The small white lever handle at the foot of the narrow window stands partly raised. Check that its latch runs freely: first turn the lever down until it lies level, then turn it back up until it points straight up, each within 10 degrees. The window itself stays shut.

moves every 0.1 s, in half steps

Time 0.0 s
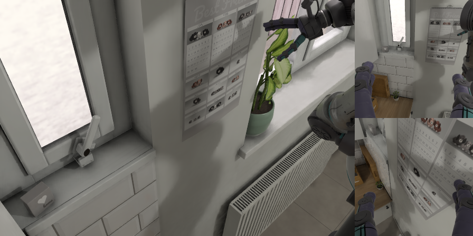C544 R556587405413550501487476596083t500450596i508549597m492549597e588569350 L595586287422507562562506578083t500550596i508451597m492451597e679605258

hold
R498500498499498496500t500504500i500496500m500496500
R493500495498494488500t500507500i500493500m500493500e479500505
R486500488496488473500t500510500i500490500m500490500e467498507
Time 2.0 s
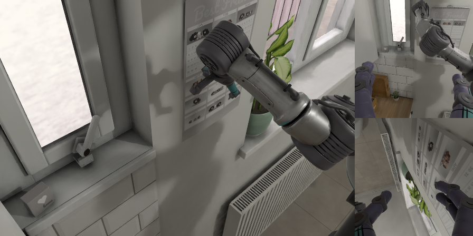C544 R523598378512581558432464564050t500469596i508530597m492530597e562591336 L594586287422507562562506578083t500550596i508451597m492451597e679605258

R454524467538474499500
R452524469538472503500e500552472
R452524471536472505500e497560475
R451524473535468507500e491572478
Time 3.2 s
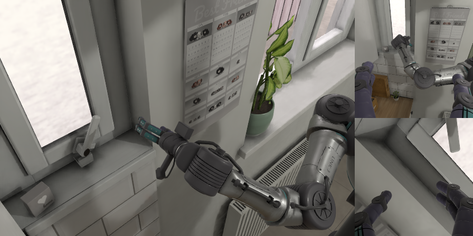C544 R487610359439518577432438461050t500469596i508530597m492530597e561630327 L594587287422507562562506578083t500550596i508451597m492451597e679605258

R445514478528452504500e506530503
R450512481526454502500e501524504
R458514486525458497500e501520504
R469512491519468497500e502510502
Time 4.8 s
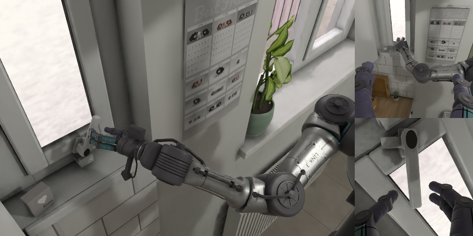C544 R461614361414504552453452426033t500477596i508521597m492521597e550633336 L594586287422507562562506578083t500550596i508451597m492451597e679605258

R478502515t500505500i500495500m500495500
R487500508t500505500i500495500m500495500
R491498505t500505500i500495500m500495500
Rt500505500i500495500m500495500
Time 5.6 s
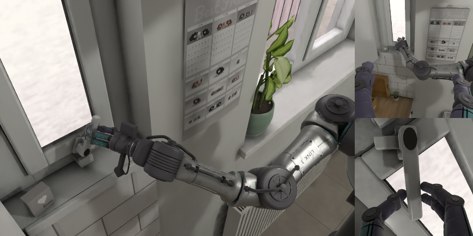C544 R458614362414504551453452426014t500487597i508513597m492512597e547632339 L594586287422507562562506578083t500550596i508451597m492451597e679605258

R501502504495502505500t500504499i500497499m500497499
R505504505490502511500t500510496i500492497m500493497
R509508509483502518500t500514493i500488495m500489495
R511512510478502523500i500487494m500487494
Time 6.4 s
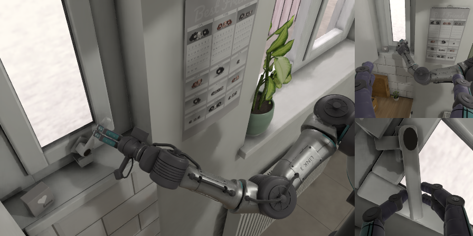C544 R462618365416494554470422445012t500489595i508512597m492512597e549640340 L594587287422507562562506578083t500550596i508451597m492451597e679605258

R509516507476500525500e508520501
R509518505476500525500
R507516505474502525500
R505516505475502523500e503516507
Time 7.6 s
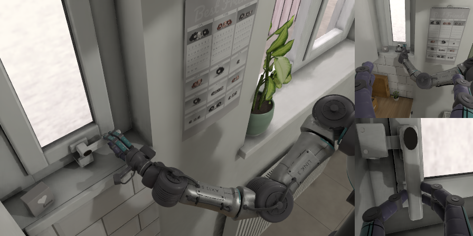C544 R464627367422483561511402486012t500489596i508512597m492511597e551649343 L594586287422507562562506578083t500550596i508451597m492451597e679605258

hold
R502496500505500495500
R502492500512500488500e505484482
R500486500519500481500
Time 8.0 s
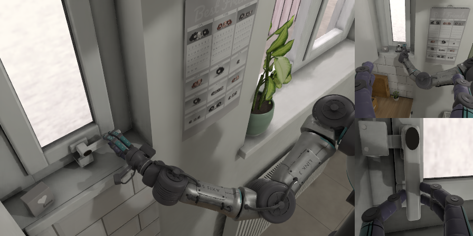C544 R464626367421484560505402481012t500487596i508511597m492510596e551647342 L594587287422507562562506578083t500550596i508451597m492451597e679605258

R500480498526500475500t500514494i500490496m500491497
R498478498528500474500
R496478497528500474500
R497478495528500474500
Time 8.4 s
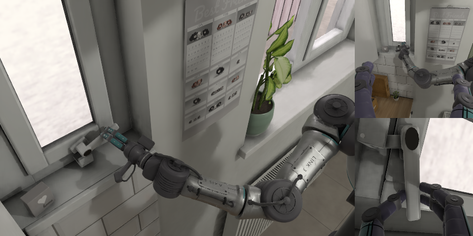C544 R463622367419488557486409461012t500487596i508511597m492510596e552641337 L594586287422507562562506578083t500550596i508451597m492451597e679605258

R495480495526498473500
R495480495526498473500
R493480493526498473500
R491482493526498473500
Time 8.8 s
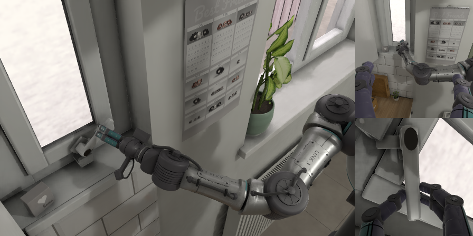C544 R462618365416494554470422445012t500487596i508511597m492510596e552632335 L594586287422507562562506578083t500550596i508451597m492451597e679605258

R491484493528498474500
R489484490528498472500
R489484490526498471500
R487486490526498473500
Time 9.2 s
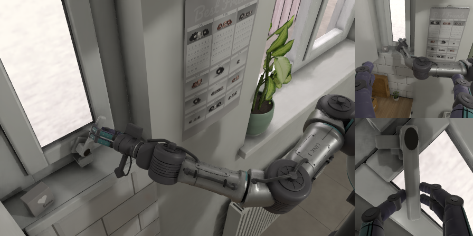C544 R459615363415502552456443430012t500487596i508511597m492510597e551624334 L594586287422507562562506578083t500550596i508451597m492451597e679605258

R487488490526498473500
R488488488526496473500
R486490488524496471500
R486492488524496471500
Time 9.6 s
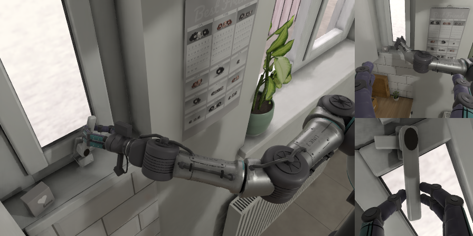C544 R457613361415510552448467421012t500487596i508511597m492510597e548617336 L595586287422507562562506578083t500550596i508451597m492451597e679605258

R486492488526496473500
R484494488526496473500
R484496488524496473500
R487496490520498477500
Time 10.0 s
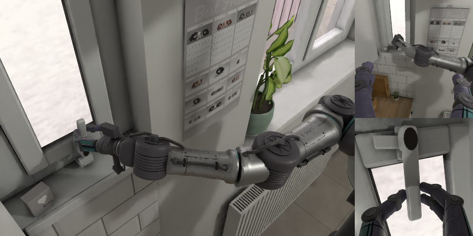C544 R454612358416517552446493416012t500488596i508511597m492510597e545613341 L595586287422507562562506578083t500550596i508451597m492451597e679605258

R489498492514498484500
R494498497507498491500
R498500500
hold
hold
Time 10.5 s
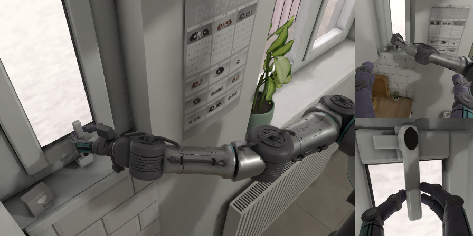C544 R453612358417520552447500415012t500488596i508512597m492511597e542612345 L594586287422507562562506578083t500550596i508451597m492451597e679605258

R500500500t500510496i500492497m500493497
R500500498t500504499i500497499m500497499
R502498498t500499500i500501500m500501500
R505498497
R509496493t500499500
R520494487t500499500i500501500m500501500
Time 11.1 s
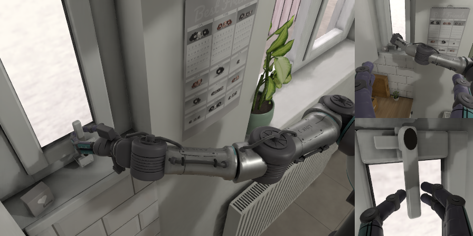C544 R454612357417520552447500415016t500486596i508513597m492512597e544611343 L594587287422507562562506578083t500550596i508451597m492451597e679605258

R537492479t500497500i500503500m500503500e539500457
R553488469t500494500i500507500m500508500e552500447
R564484461t500491500i500509500m500510500
R570482462500502500500t500489500i500511500m500512500
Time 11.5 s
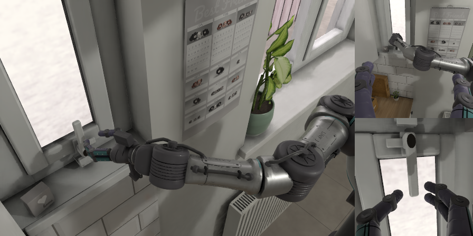C544 R464609350417520552447501415027t500481596i508518597m492518597e554611332 L594587287422507562562506578083t500550596i508451597m492451597e679605258

R553486479500506500500t500488500i500512500m500512500e541532468
R533492483500502500500t500488500i500512500m500512500e506570485
R522496477500496500500t500488500i500512500m500512500e503564492
R519496481t500488499i500512499m500512499e505538495
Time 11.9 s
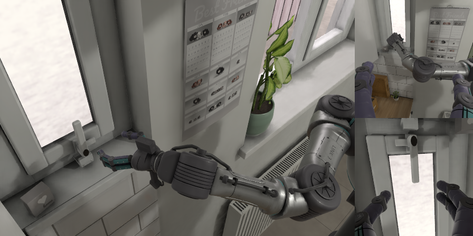C544 R473607345417520553446501416054t500467596i508532597m492532598e559620328 L594587287422507562563506578083t500550596i508451597m492451597e679605258

R522492485t500488499i500512499m500512499e505528497 Le498500500
R526492486t500488500i500512500m500512500e502526498
R524494485t500491500i500510500m500510500e506524499
R513498492
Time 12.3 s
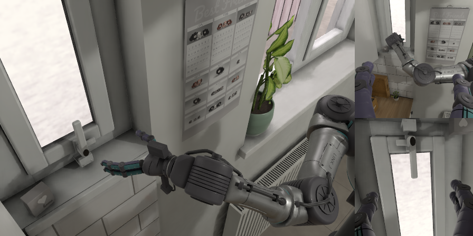C544 R478606342417520552447500415083t500452596i508547597m492547597e561626327 L595586287422507562562506578083t500550596i508451597m492451597e679605258

Rt500498500
hold
hold
hold
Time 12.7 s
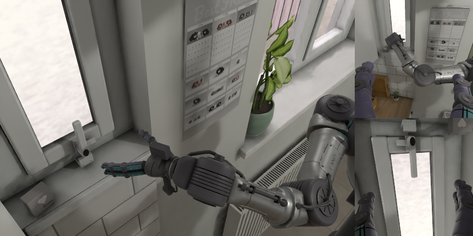C544 R478606341417520552447500415083t500450596i508549597m492549597e561626327 L594587287422507562562506578083t500550596i508451597m492451597e679605258

hold
hold
hold
hold
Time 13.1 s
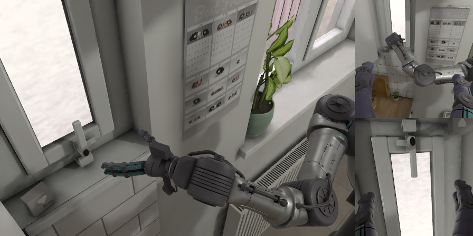C544 R478606341417520553446500416083t500450596i508549597m492549597e561626327 L594587287422507562562506578083t500550596i508451597m492451597e679605258

done
